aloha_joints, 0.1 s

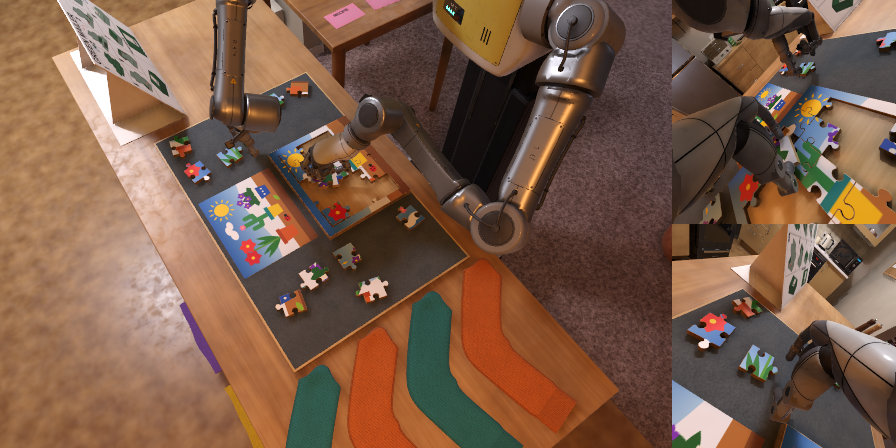R joints 87 33 -107 73 -101 88 -34, 634 -193 890, -1 -1 -100, 7 -100 1, 30, tips 14 18 122, 16 83 124, 7 47 80, -11 44 71. L joints 42 33 -73 125 14 -83 70, 508 4 897, 1 -2 -100, -92 38 -1, 26, tips 15 -22 122, 17 -78 124, 7 -49 68, -11 -47 60. Torso joints 786. Base. Camera 883 606 1896, -27 -41 -87, -83 56 0
[0.738, 0.582, -1.266, 2.181, 0.252, -1.449, 1.222, 0.25, 0.015, -0.022, 0.122, 0.017, -0.078, 0.124, 0.007, -0.049, 0.068, -0.011, -0.047, 0.060, 1.511, 0.582, -1.861, 1.279, -1.760, 1.543, -0.598, 0.29, 0.014, 0.018, 0.122, 0.016, 0.083, 0.124, 0.007, 0.047, 0.080, -0.011, 0.044, 0.071, 0.786, 0.000, 0.000, 0.000]

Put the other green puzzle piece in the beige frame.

[0.730, 0.350, -1.314, 2.117, 0.131, -1.728, 1.400, 0.10, 0.016, -0.035, 0.119, 0.019, -0.066, 0.119, 0.007, -0.048, 0.068, -0.011, -0.047, 0.060, 1.496, 0.574, -1.863, 1.194, -1.779, 1.507, -0.677, 0.29, 0.014, 0.018, 0.123, 0.016, 0.083, 0.124, 0.007, 0.047, 0.079, -0.011, 0.043, 0.071, 0.786, 0.000, 0.000, 0.000]
